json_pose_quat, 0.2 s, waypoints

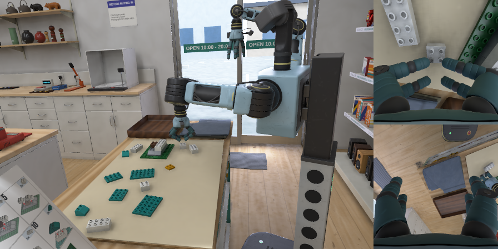R 359 -311 426, 0 0 -100, 0 100 0, 112, tips 19 -66 131, 19 66 131, -19 66 131, -19 -66 131. L 501 56 39, 0 0 -100, 80 60 0, 16, tips 19 16 109, 19 -16 109, -19 -16 109, -19 16 109. Base. Camera -171 1039 518, 52 -80 -31, -85 -53 -6
{"right": {"position": [0.359, -0.311, 0.426], "rotation": [0.001, 0.000, -1.000, -0.001], "gripper": 0.112, "thumb": [0.019, -0.066, 0.131], "index": [0.019, 0.066, 0.131], "middle": [-0.019, 0.066, 0.131], "ring": [-0.019, -0.066, 0.131]}, "left": {"position": [0.501, 0.056, 0.039], "rotation": [0.002, -0.448, -0.894, -0.001], "gripper": 0.016, "thumb": [0.019, 0.016, 0.109], "index": [0.019, -0.016, 0.109], "middle": [-0.019, -0.016, 0.109], "ring": [-0.019, 0.016, 0.109]}, "base": [0.000, 0.000, 0.000]}

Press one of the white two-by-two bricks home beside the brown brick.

{"left": {"position": [0.501, 0.056, 0.027], "middle": [-0.019, -0.017, 0.110], "ring": [-0.019, 0.017, 0.110]}}
